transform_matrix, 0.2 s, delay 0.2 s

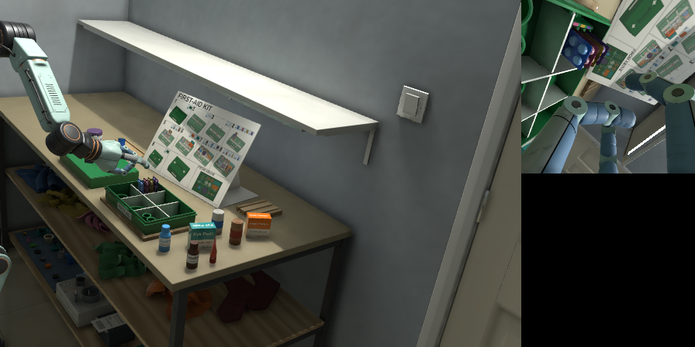R 356 -620 124, 89 -2 -45, 45 2 89, 38, tips 0 22 118, 26 15 147, -26 15 147. Base. Camera -393 -1998 779, 62 69 -38, 77 -62 14
matrix: 0.013 0.448 0.894 0.356 1.000 0.019 -0.025 -0.620 -0.028 0.894 -0.447 0.124; gripper: 0.038; thumb: 0.000 0.022 0.118; index: 0.026 0.015 0.147; middle: -0.026 0.015 0.147
base: 0.000 0.000 0.000

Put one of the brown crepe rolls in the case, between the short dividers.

matrix: 0.013 0.448 0.894 0.356 1.000 0.019 -0.024 -0.621 -0.028 0.894 -0.447 0.124; thumb: 0.000 0.022 0.120
base: 0.000 -0.025 0.000
